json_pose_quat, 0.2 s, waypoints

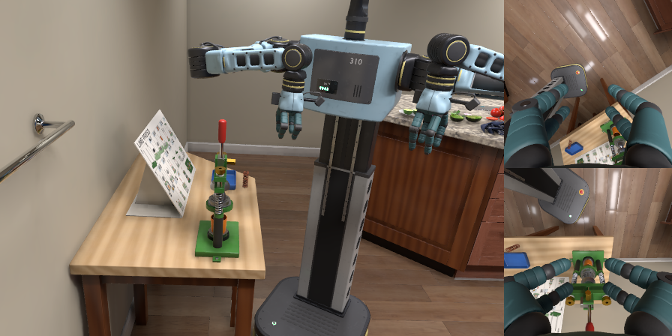R 326 -78 1111, 2 -3 -100, 86 52 0, 39, tips 19 -28 112, 19 28 112, -19 28 112, -19 -28 112. L 303 278 1167, -1 0 -100, 98 -18 -1, 54, tips 18 35 131, 19 -35 131, -19 -36 131, -19 35 131. Base. Camera 1310 325 1455, -82 -42 -39, -48 88 6
{"right": {"position": [0.326, -0.078, 1.111], "rotation": [0.018, 0.491, 0.871, -0.010], "gripper": 0.039, "thumb": [0.019, -0.028, 0.112], "index": [0.019, 0.028, 0.112], "middle": [-0.019, 0.028, 0.112], "ring": [-0.019, -0.028, 0.112]}, "left": {"position": [0.303, 0.278, 1.167], "rotation": [0.004, -0.769, -0.640, 0.002], "gripper": 0.054, "thumb": [0.018, 0.035, 0.131], "index": [0.019, -0.035, 0.131], "middle": [-0.019, -0.036, 0.131], "ring": [-0.019, 0.035, 0.131]}, "base": [0.000, 0.000, 0.000]}

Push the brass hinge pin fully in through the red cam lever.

{"right": {"position": [0.326, -0.078, 1.110], "rotation": [0.017, 0.491, 0.871, -0.010], "gripper": 0.040}, "left": {"position": [0.303, 0.279, 1.167], "middle": [-0.019, -0.035, 0.131]}}
